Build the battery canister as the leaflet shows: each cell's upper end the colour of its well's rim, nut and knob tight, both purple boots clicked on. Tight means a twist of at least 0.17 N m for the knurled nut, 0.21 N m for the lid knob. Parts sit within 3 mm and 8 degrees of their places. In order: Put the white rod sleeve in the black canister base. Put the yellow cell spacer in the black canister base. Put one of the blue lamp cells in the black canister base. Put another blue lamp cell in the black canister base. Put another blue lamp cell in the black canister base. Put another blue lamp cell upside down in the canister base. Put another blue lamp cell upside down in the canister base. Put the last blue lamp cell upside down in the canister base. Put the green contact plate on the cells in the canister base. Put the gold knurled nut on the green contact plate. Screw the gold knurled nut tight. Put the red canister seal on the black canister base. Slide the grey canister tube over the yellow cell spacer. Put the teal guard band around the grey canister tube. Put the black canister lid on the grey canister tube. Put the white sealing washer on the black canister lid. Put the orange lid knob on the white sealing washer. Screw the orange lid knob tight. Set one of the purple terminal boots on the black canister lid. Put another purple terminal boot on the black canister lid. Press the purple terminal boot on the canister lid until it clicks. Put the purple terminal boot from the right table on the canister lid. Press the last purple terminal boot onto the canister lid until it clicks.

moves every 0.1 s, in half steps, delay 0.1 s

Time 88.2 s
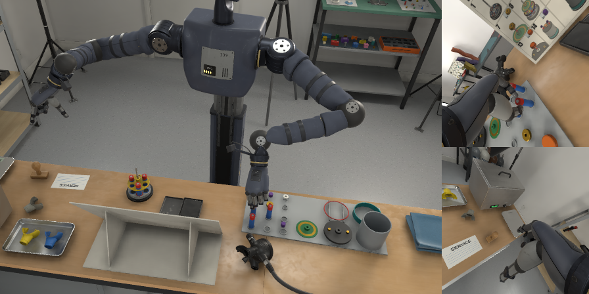C541 R350721533500600500409500458072t515488623i516606624m506544574r490540566l478539560e375698621 L537761473517598495526500596009t515470624i515435625m507456574r490460566l479461560e613691512

Lt500496500i500504500
Lt500500499i500501500
Lt501494498i501506498r500500499l500500499
Lt501488496i502512496m500500497r500500497l501500497
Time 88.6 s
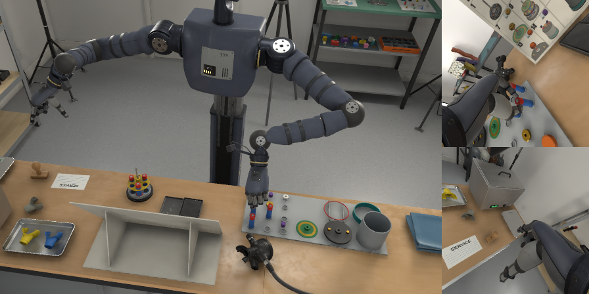C541 R350721533500600500409500458072t515488623i516606624m506544574r490540566l478539560e375698621 L537761473517598495527500596006t515468624i515437626m507456574r490460566l479461560e613691512

Lt502483494i503516494
Lm500500497r500500497
R503500497499500499500t500504501i500496501 L500496500t501484495i502515495m500500497r500500497l501500497
R521500487495496491500t500512501i500489501 L496474501t501485495m500500497
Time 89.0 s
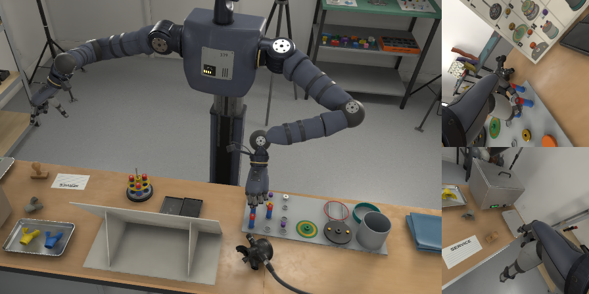C541 R350721533500600500409500458071t515488623i516605624m506544574r490540566l478539560e375698621 L537761473517598495527500596004t515466624i516439625m507456571r490460563l479461557e613691512

R540500475492492483500t500511501i500489501 L486452502501498507500m500500497r500500497
R554498465489490475500t500513500i500486500 L466448504502498520500m500500497r500500497l500500498e499482496
R565498458486488472500t500512500i500487500e500508482 L447454504503498530500e497488494
R566498457485488471500t500513500i500487500e501514480 L437460505504498534500m500500497r500499498l500499498e495498494
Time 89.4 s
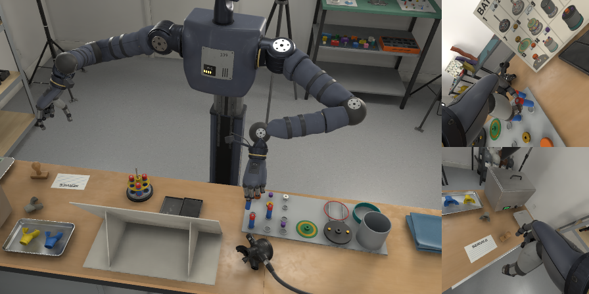C541 R361721527515599493413510452049t515502624i516590625m506544574r490540566l478539560e375699618 L531751474507600496525502597004t515466624i515439625m507456567r490460559l479461554e613689512

R565498458483488469500t500514500i500487500e504522478 L436462506504498534500e492502494
R563496460483486469500t500512500i500488500 L436460506502498536500e492504494
R563494460485486471500t500510500i500489500 L436460506502498536500m500499498r499499499l500499499
R562494461485488471500t500509500i500496500 L439460507502498536500
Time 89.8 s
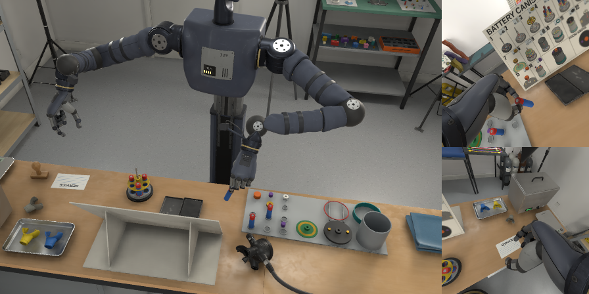C541 R376720517537591484422522442025t515518624i516573625m506544574r490540566l478539560e375703613 L515743475480598499523506597004t515466624i515439625m507456564r490459558l479460552e612689510

R562492461483488469500t500502500i500496500 L442458507504498537500
R562492461486488469500t500503500i499498500 L443456505504498537500r500499499l500499499
R562492464486488469500t500502499i500496499 L443454505502498536500
R560490465483488469500t501513497i501487497m500500498r500501498l501500498 L446452505504498534500
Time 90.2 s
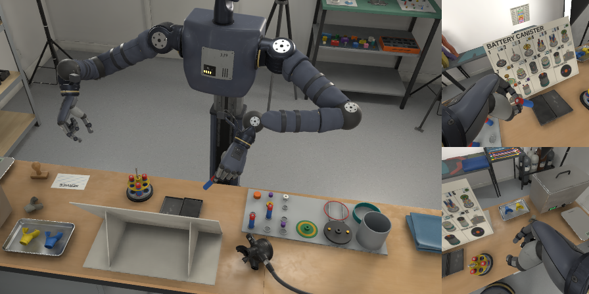C541 R391718508559578479434531432018t515523624i515569625m506544574r490540566l478539560e378711607 L501733476454589501519509598004t515466624i515439625m507455563r490458557l478458551e609691509

R559490466485488471500t500504499i500496499m499500500r500501500l501500500 L449450506502498536500e488512495
R557486465485488471500t501510498i501491498m500500498r500501498l501500498 L450450504502498536500e486510494
R559484466485486471500t499494502i499507502m500500501r500500501l500500501 L450450504504498537500
R557484468485486471500i499507502 L450448504504498537500
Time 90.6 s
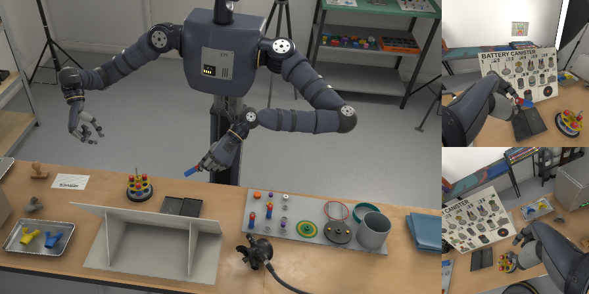C541 R404714500577560477449536422004t516533623i516560623m506543573r490541565l479539558e383719600 L489721478432573502515511598004t515466624i515439625m507455563r490458556l478458551e606694507

R557484468485488471500m500500502 L452446503502498536500
R556482469486488469500 L453446504502498536500
R554482470486488469500 L453444504502498536500
R555480472485488471500 L453444504502498536500e462534494
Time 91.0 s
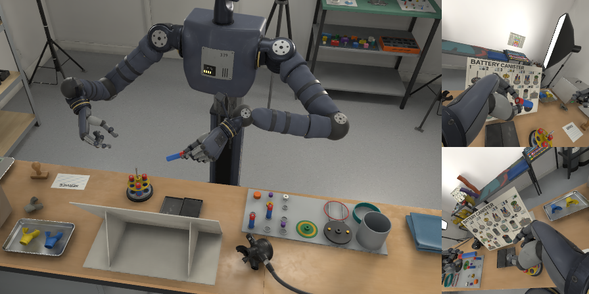C541 R418710493590539481466537414015t515525625i515568626m506543574r490540566l479539560e389726592 L477708479415552502510512599004t515466624i515439625m507455563r490458556l478458551e601700506

R555478472483488469500 L455446503504498534500e459534493
R554478473485488471500 L462452502503498530500e460534498
R554476473485488471500 L470462503503498524500e467530500
R554474473485488471500 L486480502502498514500e482518500
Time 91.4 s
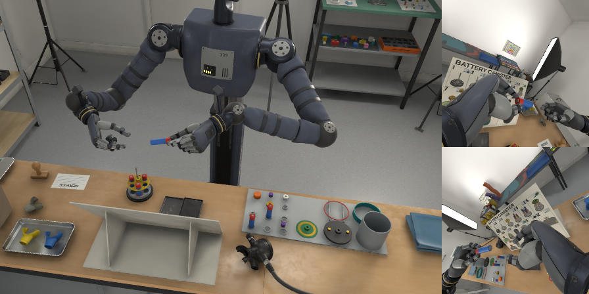C541 R430704486598515486482532407015t515525625i515568626m506543574r490540566l479539560e398733584 L467696479405531502506511599004t515466624i515439625m507455563r490458556l478458551e592708505

R551474476486488469500
R544476480489490475500 L501500501
R535482485491492481500
R519490491495496488500 L499500501
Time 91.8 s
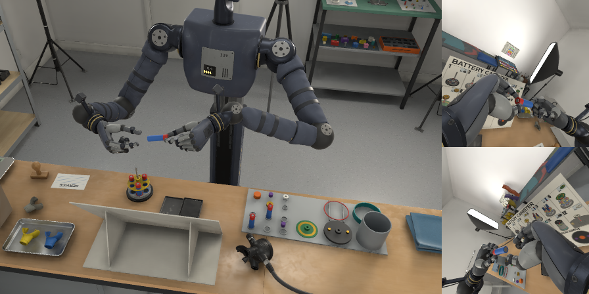C541 R441697481600494495496524403015t515525625i515568626m506543574r490540566l479539560e407737576 L466694479404527502505511599004t515466624i515439625m507455563r490458556l478458551e590710505

R504496499
hold
hold
hold
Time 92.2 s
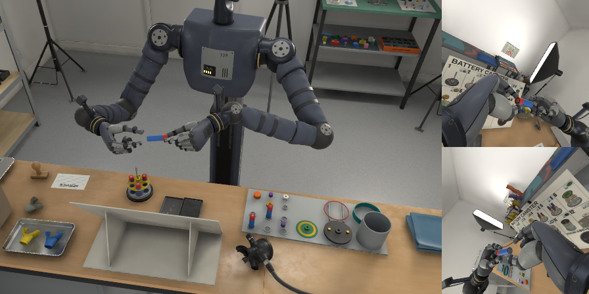C541 R442696481599490496498523403015t515525625i515568626m506543574r490540566l479539560e410738574 L466694480404527502505511599004t515466624i515439625m507455563r490458556l478458551e589710505

hold
R513506502500504494500
R524510503499506487500
R530506503499504490500
R528500502500502494500t500506500i500495500
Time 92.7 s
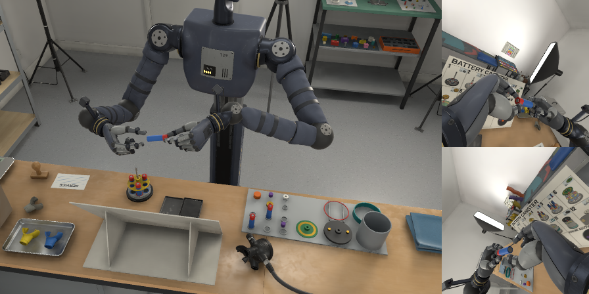C541 R445698481599486493497523403015t515525625i515568626m506543574r490540566l479539560e413741576 L466694479404527502505511599004t515466624i515439625m507455563r490458556l478458551e589710505

R520500498t500507500
Ri500494500
Rt500506500i500494500
R500500500t500505500i500494500
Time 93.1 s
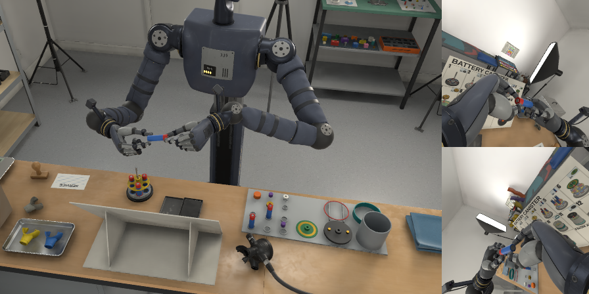C541 R449698481598483492496523403007t515531625i515563626m506543574r490540566l479539560e416742576 L466694479404527502505511599004t515466624i515439625m507455563r490458556l478458551e589710505

Rt501504499i501496499
Rt501510496i502490496m500500498r500500498l500500498
Rt502516494i503484494m500500497r500500497l501500497
Rt502518494i503483494
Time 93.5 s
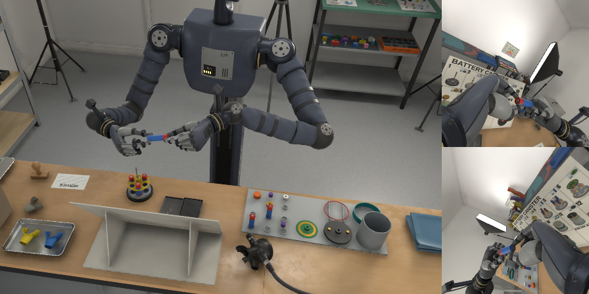C541 R449698481598483492496523403005t515532625i516561626m506544574r490540566l479539559e416742576 L466694480404527502505511599004t515466624i515439625m507455563r490458556l478458551e590710505

Rm500500497r500500497l501501497 Lt503488497i502513496r500499499
Rm500500497r500500497 Lt502493499i501508498
Ri502483494m500500497l500500498 Lt502496499i501505499r500499500
Rm500500497r500500497l500500498 Lt500498499i500501499r500500501
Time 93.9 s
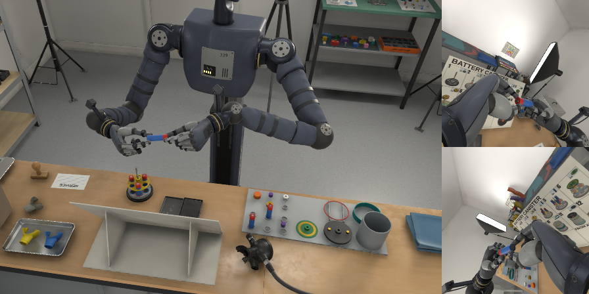C541 R449698481598483492496523403004t515533624i517561626m506544570r490540562l479540555e416742576 L466694479404527502505511599005t515467624i515439625m507455563r490457556l478458551e589710505

Lt500500499i500499500
Rm500500497r500501497l500501498 Lt500501500i500498500r500501500
Rt501512496i501488496m500500497l500501498 Lt500502500i500497500
Rt501507498i501493498m500500497r500501498 Lt500504500i500496500
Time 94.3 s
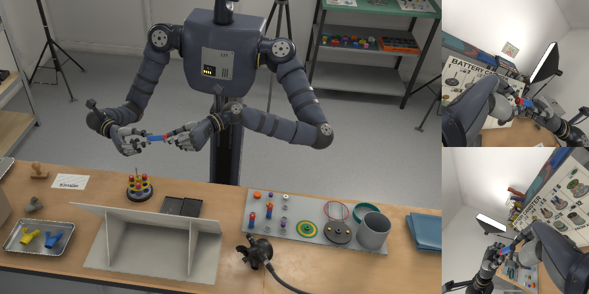C541 R449698481598484492496523403004t515533624i516561625m506544567r490541558l479540553e416742576 L466694480404527502505511599008t514469624i515436625m507455563r490458556l478458551e590710505

Rm500501497r500501499l500501499 Li500497500
Rt501508498
Rr499501499 Lt501502500m500501505r500501502l500501501
Li500499500m500501506r500501506l501502505
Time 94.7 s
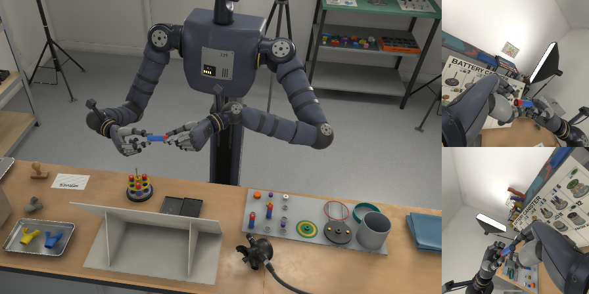C541 R449698481598484492496523403005t515533624i516561626m506545563r490542557l478542552e416742576 L466694480404527502505511599013t514472624i515433625m507455563r490458556l478458551e589710505

Lt500502500m499500506r500500505l500502504
Lm499500503r500501503l501502504
Lm500500502r500500502l500501504
Lm500500502r500500502
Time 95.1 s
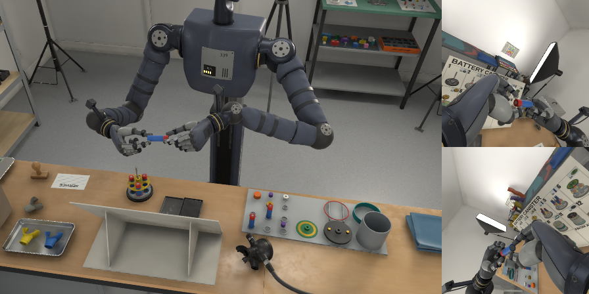C541 R449698481598484492496523403005t515533624i516561626m506545563r490542557l478542551e416742576 L466694480404527502505511599015t515474624i516432625m506456569r490459562l479461556e589710505

Lm500500502r500500502
Lm500500502r500500502l500500502
Lm500500502r500500502
R497500503 L503500500m500500502r500500502
R480506505498498504500 L524500497500500497500m500500502
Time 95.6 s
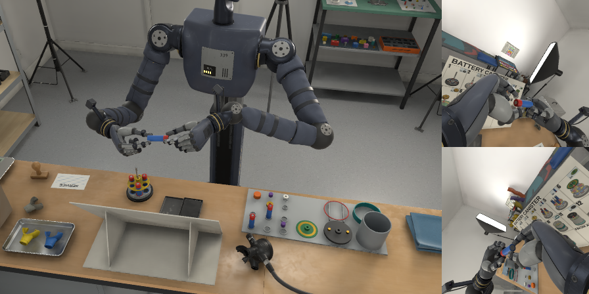C541 R449698481598483492496523403005t515533624i516561626m506545563r490542557l478542551e416742576 L466694480404527502505511599015t515474624i516432625m506456572r490459565l478461560e589710505

R464512508495496510500 L547504496499500493500
R472516511490492519500 L556522490498502483500m500500501
R488518513489488526500 L553544487497504473500
R498518513487488530500 L549556483496504466500e546448507
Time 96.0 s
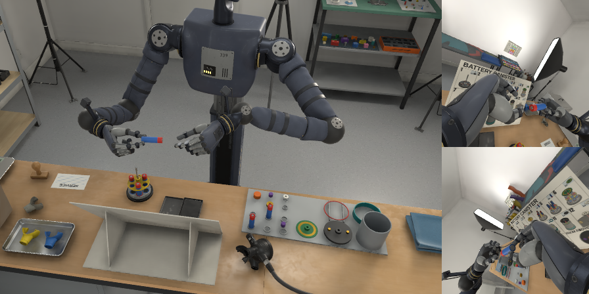C541 R443701483600494498499518402005t515533624i516561626m506545563r490542557l478542551e412741577 L476698478407536502507511599015t515474624i516432625m506457574r490459566l478461560e598706507

R502518514488488532500 L548558481498502464500e537450505
R504520513488488532500 L546556483498502464500e529458506
R505518514487488530500 L545556484498504464500
R503518516487486530500 L548554484498504464500
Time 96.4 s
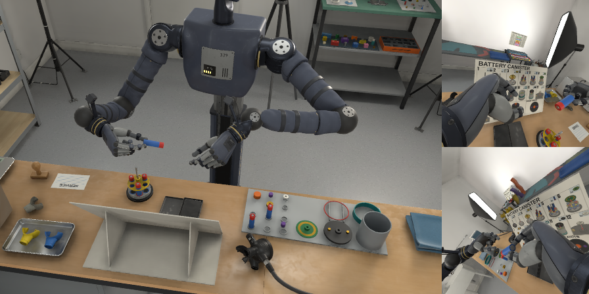C541 R444706486598518506505509401005t515533624i516561626m506545563r490542557l478542551e407737576 L487712474420559503512511599015t515474624i516432625m506457574r490459566l478461560e607696509

R502518514487486530500 L552552483498504464500
R501516513487488530500 L553550482496502466500
R501516513488488532500 L555548483496502466500
R499516511488488532500 L556546482498504464500
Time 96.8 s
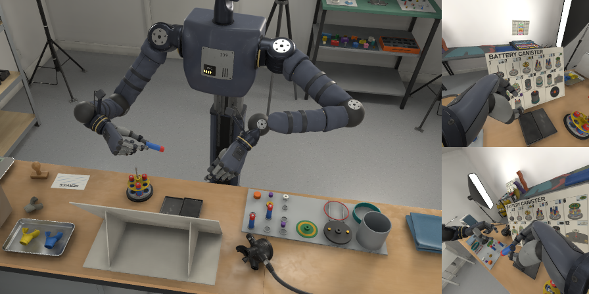C541 R444711490590542513513501401005t515533624i516561626m506545563r490542557l478542551e403734576 L499725470438578503517510598015t515474624i516432625m506457574r490459566l478461560e612690511

R497516511487488530500t503508498m500500501r500501500 L556546482498504464500
R494514508487488530500 L559546482498502464500e508484503
R494514508487488530500 L559544482498502464500e507484502
R491512508487488530500 L561544481496504466500e505488503
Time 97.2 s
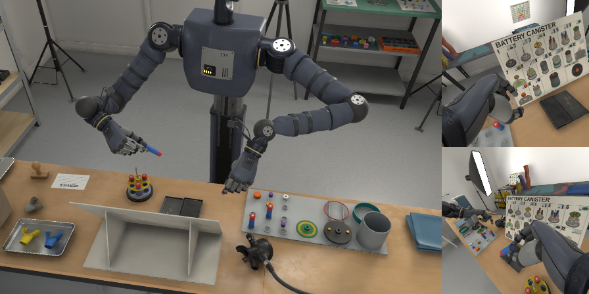C541 R442716492576564516523496403005t516532625i516561626m506545564r490543557l478542551e399730575 L513736466461592502522507597015t515474624i516432625m506457574r490459566l478461560e614686512

R490512507487488530500 L561544481496504466500
R488512505487488530500 L562542482498502464500
R487512504487486530500 L559540482498502467500
R484510503488488532500t500509498 L550534484497502473500
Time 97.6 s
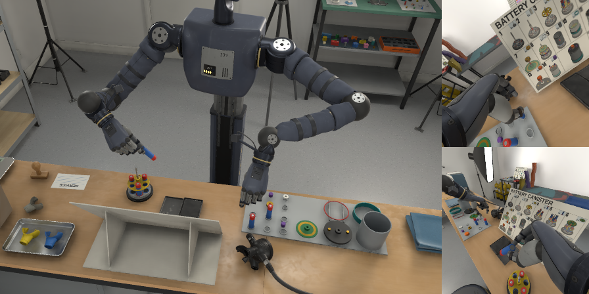C541 R439719493557581515533493406005t516532625i516561626m506545564r490543557l478542551e395727575 L528746461487599501525503597015t515474624i516432625m506457574r490459566l478461560e615685513

R483510505488488532500e490488495 L539526489498502477500
R481510503487488530500 L520512495
R480512502488488529500 L504502499
R480514502487488530500 L500500500
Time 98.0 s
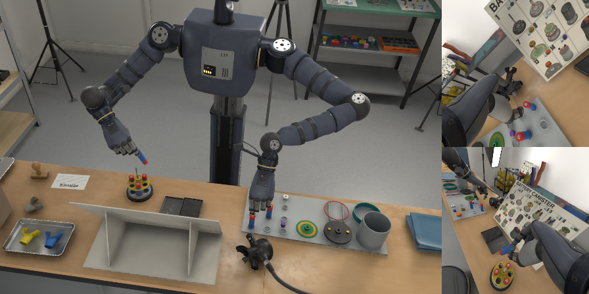C541 R435723494535593511544494410005t515533625i516561626m506545564r490543557l478542551e393724574 L535750459500600500527500596015t515474624i516432625m506457574r490459566l478461560e616685513

R480520502487488530500
R480530502487486530500
R483540502488488529500
R486562502492492524500
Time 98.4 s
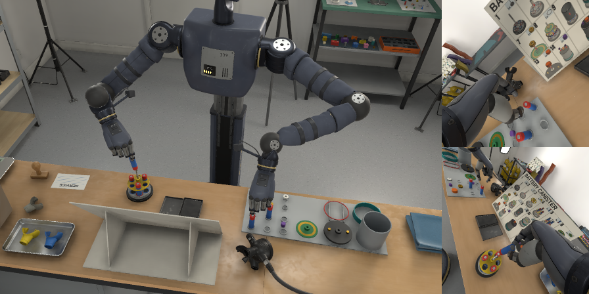C541 R429728494511599504553497416005t515533625i516561626m506545564r490543557l478542551e390721576 L535750459500600500527500596015t515474624i516432625m506457574r490459566l478461560e616685513

R489578502493494517500
R494572503495496510500
R500552500
R500526500
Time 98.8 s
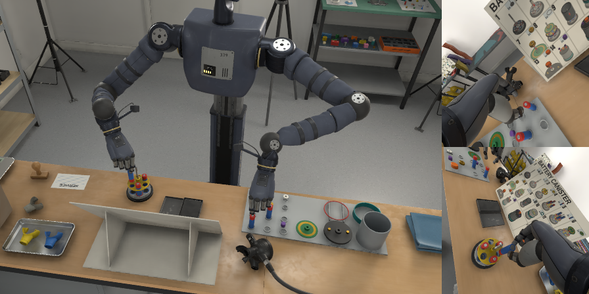C541 R427744494500600500557500418005t515533625i516561626m506545564r490543557l478542551e390725582 L535750459500600500527500596015t515474624i516432625m506457574r490459566l478461560e616685513

R500508500
R500500500
hold
hold
R500502500
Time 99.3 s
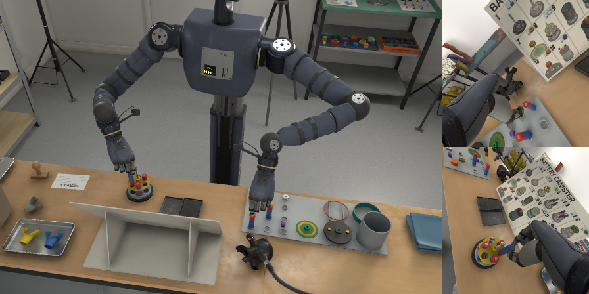C541 R427746494500600500557500418005t515533625i516561626m506545564r490543557l478542551e391726583 L535750459500600500527500596015t515474624i516432625m506457574r490459566l478461560e616685513

R499506499501500499500
R497508497
R497510497501500499500
R499510499
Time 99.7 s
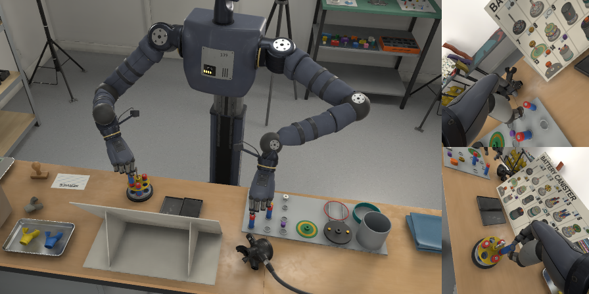C541 R426747493500600501557500418005t515533625i516561626m506545564r490543557l478542551e391726583 L535750459500600500527500596015t515474624i516432625m506457574r490459566l478461560e616685513

R500510500
R499510501
R500510503
R500510500
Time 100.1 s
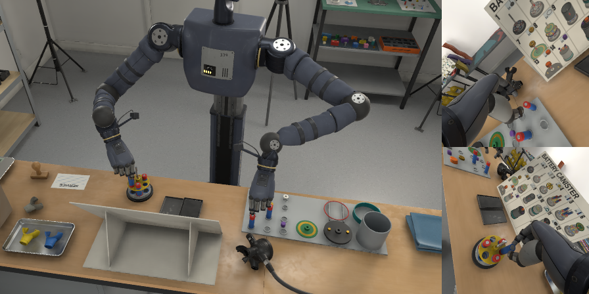C541 R426750493501600501557500418005t515533625i516561626m506545564r490543557l478542551e392727584 L535750459500600500527500596015t515474624i516432625m506457574r490459566l478461560e616685513

R500510500
R500510500
R500510500
R500510500
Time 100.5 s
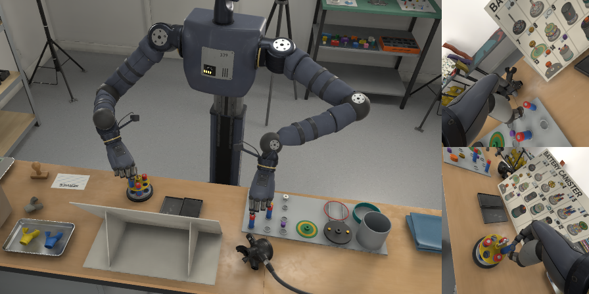C541 R426752493501600501557500418005t515533625i516561626m506545564r490543557l478542551e392727584 L535750459500600500527500596015t515474624i516432625m506457574r490459566l478461560e616685513

R500510500
R500510500
R501510501
R501510501
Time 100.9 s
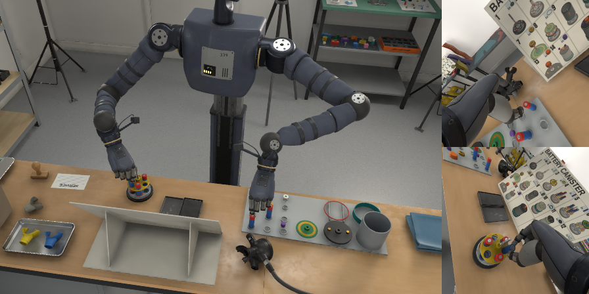C541 R426754493501600501557500418005t515533625i516561626m506545564r490543557l478542551e392728585 L535750459500600500527500596015t515474624i516432625m506457574r490459566l478461560e616685513

R500510500
R500508500
R500508500
R500508500
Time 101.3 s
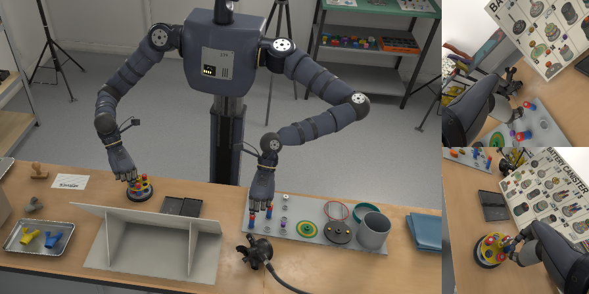C541 R426757493501600501557500418005t515533625i516561626m506545564r490543557l478542551e393729585 L535750459500600500527500596015t515474624i516432625m506457574r490459566l478461560e616685513

hold
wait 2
Rt500504499i500496499
Rt500499500i500499500
Rt500498500i500501500
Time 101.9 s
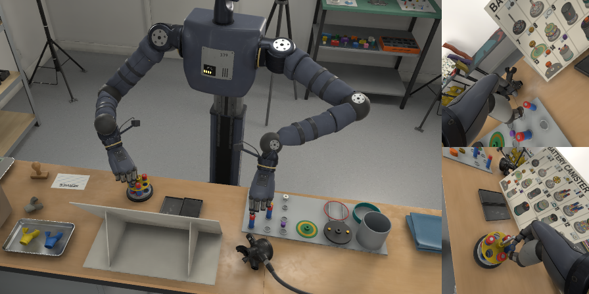C541 R426758493501600501557500418005t515533625i516561626m506545564r490543557l478542551e393729586 L535750459500600500527500596015t515474624i516432625m506457574r490459566l478461560e616685513

Rt500497500i500503500
Rt500497500i500504500
Ri500503500m500500502r500499501l500499501
Rr500500502
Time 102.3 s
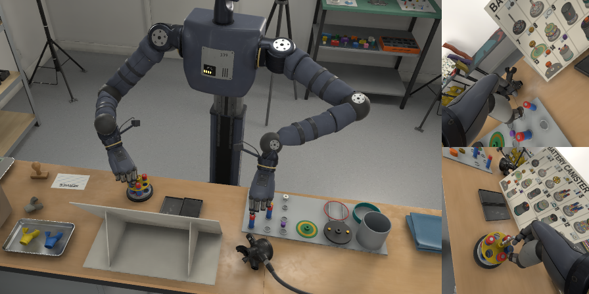C541 R426757493501600501557500418010t515530625i516564626m506545564r490543557l478542551e393729586 L535750459500600500527500596015t515474624i516432625m506457574r490459566l478461560e616685513

Rm500497504r500500504l501498505
Ri499499500m500498505r500499504l500499504
Rm500500503r500499503
Rm500500503r500498504l500500502
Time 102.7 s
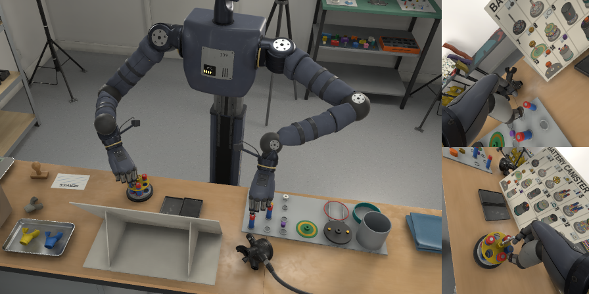C541 R426757493501600501557500418011t515528625i516566626m507542568r490542561l478540555e393729586 L535750459500600500527500596015t515474624i516432625m506457574r490459566l478461560e616685513

Rm500500502
Rt500501500m500499503r500499503l501500502
Rm500500502r500500502
Rm500500502l501500502
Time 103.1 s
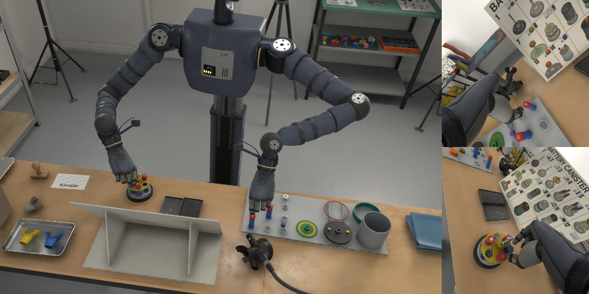C541 R426757493501600501557500418010t515529625i515565626m507542572r490540565l478540558e393729586 L535750459500600500527500596015t515474624i516432625m506457574r490459566l478461560e616685513

L500512500
Rm500501502 L499532501
L500542503
Rl500499500 L501542501e492514497
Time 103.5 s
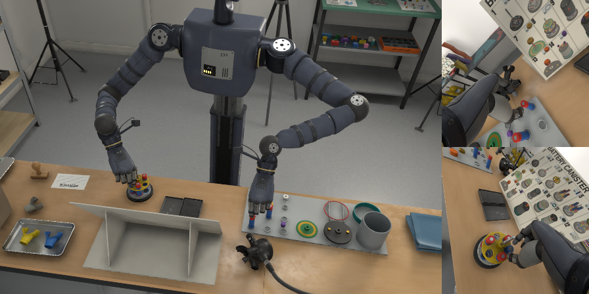C541 R426757493501600501557500418009t515529625i515565626m507543574r490540566l479540559e393729586 L535755459500600500527500596015t515474624i516432625m506457574r490459566l478461560e615686513

L501532501t500497500i499504500e490510495
L499518501499500499500e495506497
Li500504500
L500502500t500497500i501505500
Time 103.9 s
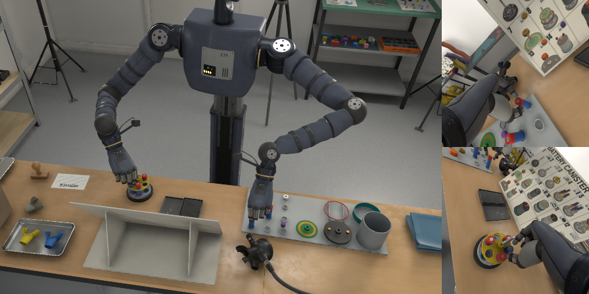C541 R426757493501600501557500418010t515529625i515565626m507543574r490540566l478539559e393729586 L535761459500600499527500596011t515472624i515435625m506457574r490459566l478461560e614689512

Li501505500
Lt500497501i500505500
Lt500497501i500501500
Lt501496499i501505498l501500499
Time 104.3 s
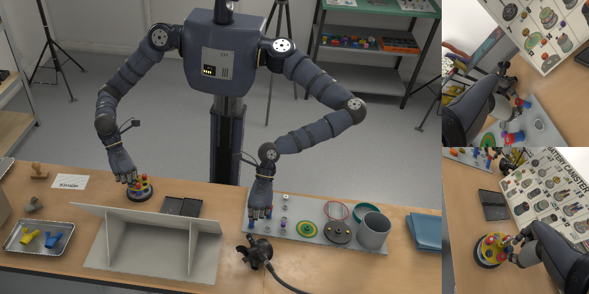C541 R426757493501600501557500418010t515529625i515565626m507543574r490540566l478539559e393729586 L535761459500600499527500596007t515470625i515439626m506457574r490459566l478461560e614689512

Lt501489496i502512496m500500497r500500497l501500497
Lt502485494i503517494
Lm500500497
R500484500 L499484501501500501500t501484495m500500497r500500497l501499497
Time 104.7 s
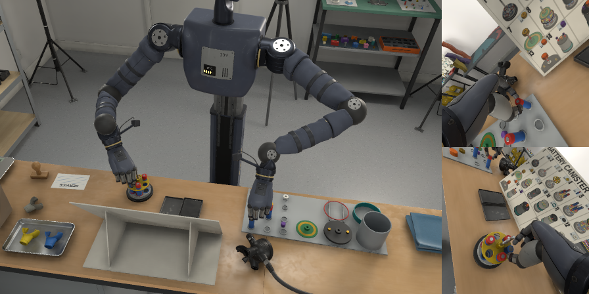C541 R426758493501600501557500418010t515529625i515565626m507543574r490540566l478539559e393729586 L535761459500600499527500596005t515469624i516441625m506456571r490459563l479461557e614689512

R500458500501500499500 L493460504501500504500m500500497
R504438499503502492500t500496500i500503500 L478446506502498514500m500500497r500500497
R513432496507506481500 L458448510504496526500t502484495m500500497r500500497l500500498
R522438494509508474500 L445454514505496533500
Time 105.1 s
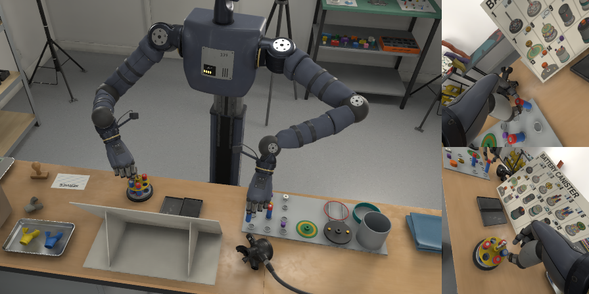C541 R427747493506600503556499417012t515527625i515566626m507543574r490540566l478539559e392727583 L531752460492600501525501597005t515468624i517441625m507456568r491459560l479460554e615687513

R523452493512510471500 L441460515505496536500m500500497r499499497l500500498
R526466493515512468500 L441460515505494536500e499502499
R526470493513512467500 L441460515504494537500m500500497l500499499e497500497
R524472494512510468500 L442458517504496537500e496506498
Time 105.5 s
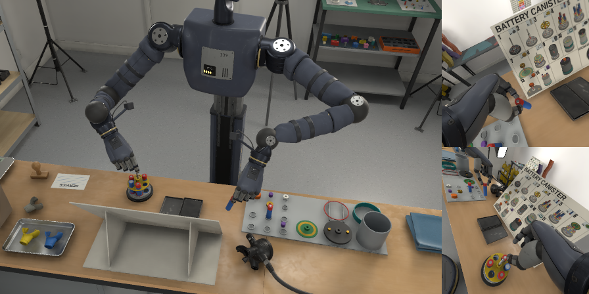C541 R434737492529595510548495412015t515525625i515568626m507543574r490540566l478539559e393726578 L517743464466594504521504598005t515468624i517441625m507456565r490459557l479460552e615687512

R524472494512510468500 L447456515505496536500m500499498r500499499l500499499
R523472493512512468500 L448454514505496536500
R519470491512512468500 L451454514504494537500
R518470490512510468500 L454452512504494537500
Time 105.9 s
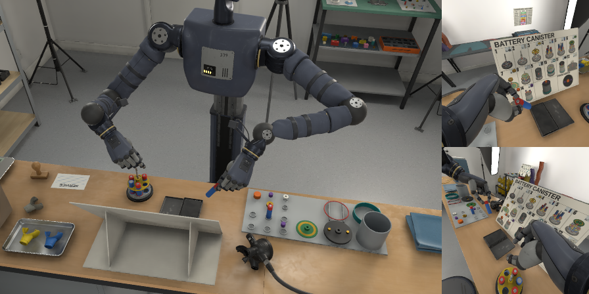C541 R440730490552584514538492408015t515525625i515568626m507543574r490540566l478539559e396728575 L504732467441581505516505599005t515468624i517441625m507455563r490458556l478459551e614689512

R516468488512510468500 L455452513505496536500
R513468488512512468500 L457450512504496534500
R512466487512512468500 L457448512504494537500
R512466487512512468500e522512488 L458448513504494537500
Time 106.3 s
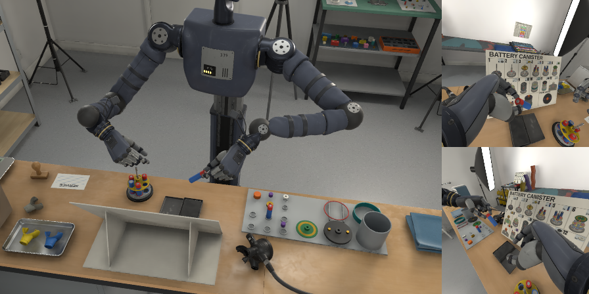C541 R444723488573567516528492404015t515525625i515568626m507543574r490540566l478539559e400730573 L493721470422562505511506599005t515468624i517441625m507455563r490458556l478459551e612694512

R509466486512510468500e522512488 L460448512504496537500
R509466486513510470500e519510491 L461448511504496537500
R508466485513512470500 L461448511505494536500t503484495r500499499l500499500
R507466483512512468500 L461446511505494536500e466546498
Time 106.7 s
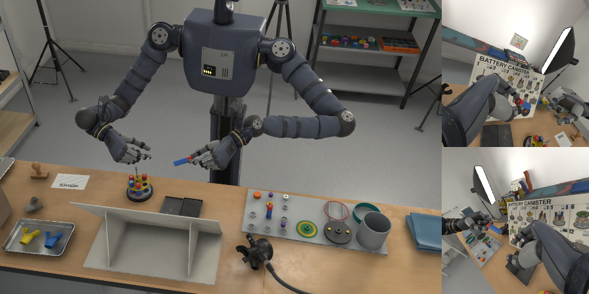C541 R447714484588546515519495402015t515525625i515568626m507543574r490540566l478539559e404733571 L484708473407537504506504600005t515468624i517441625m507455563r490458556l478459551e608702512

R507464483512512468500 L461444511504494537500
R505464485512510468500 L465448509502496533500
R505464485512510468500 L473458508503496527500
R507464483512512468500 L481472506503496519500
